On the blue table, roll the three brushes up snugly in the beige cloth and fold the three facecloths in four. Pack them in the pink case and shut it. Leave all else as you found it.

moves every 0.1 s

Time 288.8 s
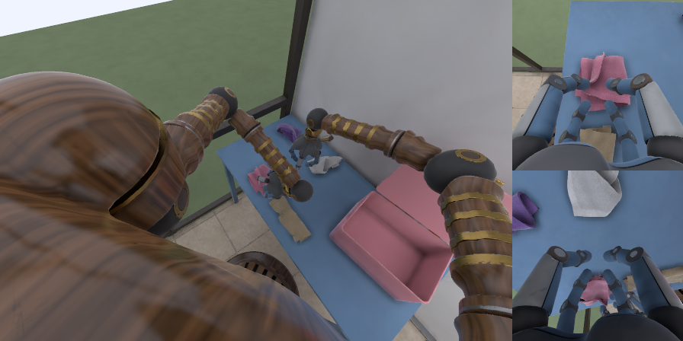C558 R558691383500600499450499414038t500471679i529500679m500529679r472499679e611584300 L514700359463575555528453583048t500534679i533500679m500466679r466500679e470599379 E535558

L503483495490500493500
L503483495490499493500
L503485495490499494500
L502490497494500496500
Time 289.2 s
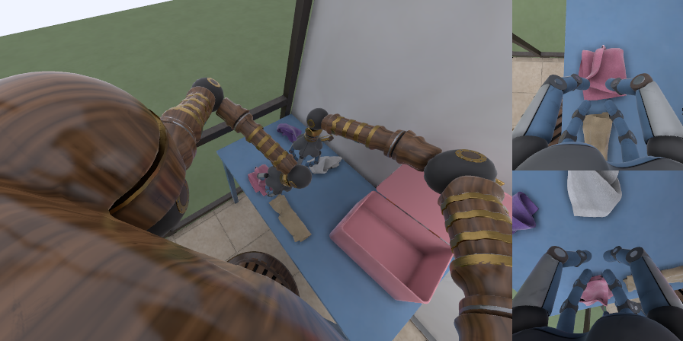C558 R558691383500600499450499414038t500471679i529500679m500529679r472499679e611584300 L516693357471586541523464590048t500534679i533500679m500466679r466500679e458593382 E535558

hold
hold
hold
hold
hold
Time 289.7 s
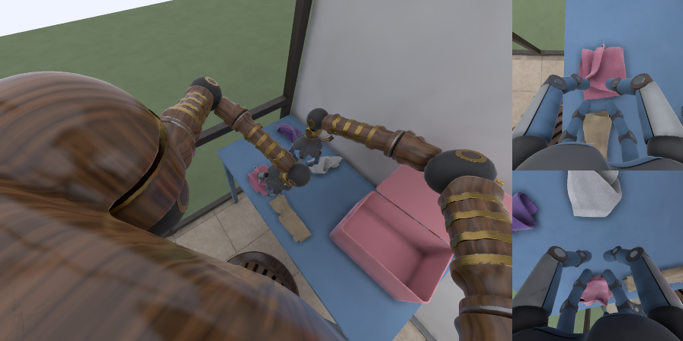C558 R558691383500600499450499414038t500471679i529500679m500529679r472499679e611584299 L516693357472587541523465591048t500534679i533500679m500466679r466500679e457592382 E535558

L500499499
hold
L500499499
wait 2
R502498497500507500500e498500501 L498503497495499496500t500497500i496500500m500504500r504500500
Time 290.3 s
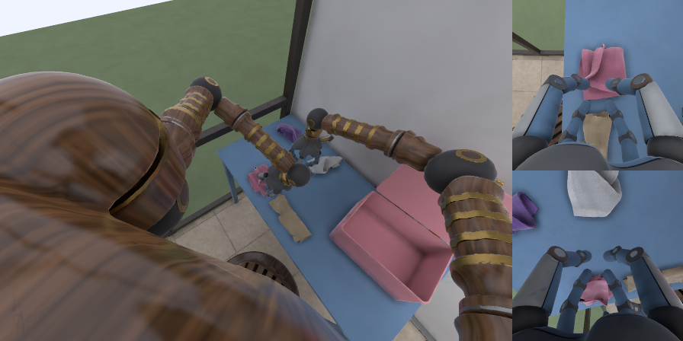C558 R558691383500600499450499414038t500471679i529500679m500529679r472499679e611584299 L516693357472587541523465591048t500534679i533500679m500466679r466500679e457592382 E535558

R503498496500514500500 L497508496490498493500t500495500i495500500m500506500r505500500
R503498495501517500500 L496510497489498491500t500495500i495500500r505500500
R503498495500517500500 L496510497489498491500t500498499i496500498m500504498r504500498
R505498495500517500500 L496509496488498491500t500494498i490500496m500510496r510500496
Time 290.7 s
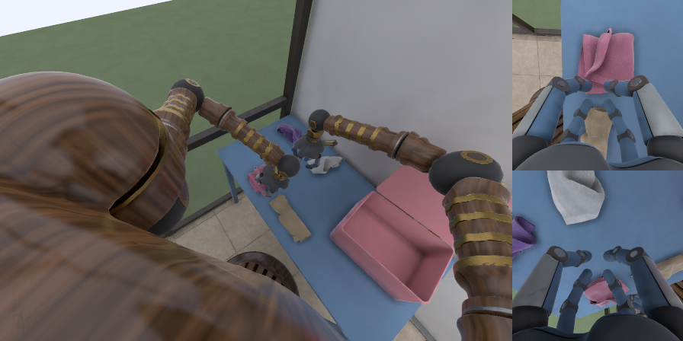C558 R560691381500600500428499430038t500471679i529500679m500529679r471499679e613583298 L515699355483596523516479596036t500528678i527500678m500473678r473500678e442593381 E535558

R504498495500517500500 L496509497488498491500t500499500i500500501m501500500r501500500
R504498495500517500500e500501500 L496510497488498491500i502500501m500498501
R504498495500517500500 L496510497489498491500i504500502r496500502
R505498495500517500500 L497510497490499491500m500498501
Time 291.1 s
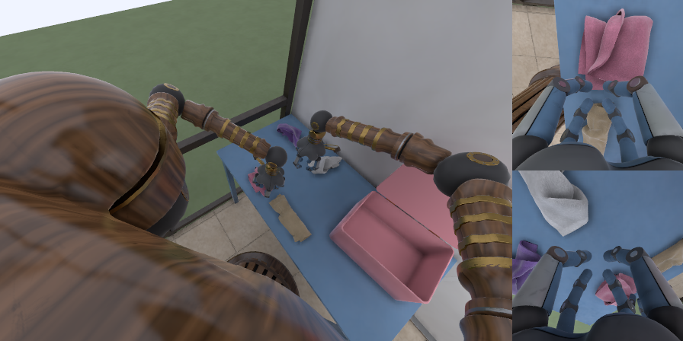C558 R562691380500600500412500452038t500471679i529500679m500529679r472499679e615583297 L514704353495600506512495599035t500527678i527500679m500473678r473500678e426595377 E535558

R504499494500517500500 L497511497492499493500
R504498493500516500500 L497512498496499496500
R504498493500515500500 L498511498
R504498495500510500500 L499506498500500500500
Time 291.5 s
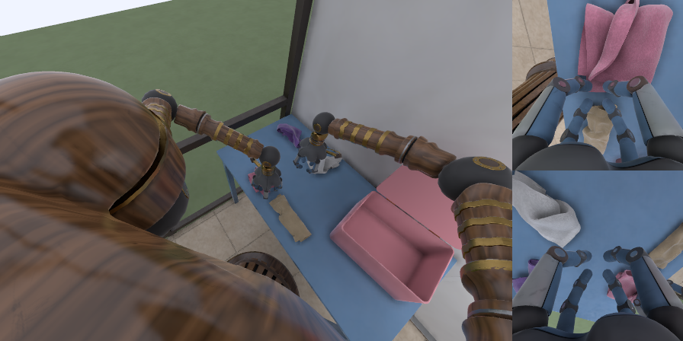C558 R564691377500600500404500474038t500471679i529500679m500529679r472499679e618584295 L513710353500600500511500599035t500527678i527500679m500472679r473500679e419597374 E535558

hold
hold
hold
hold
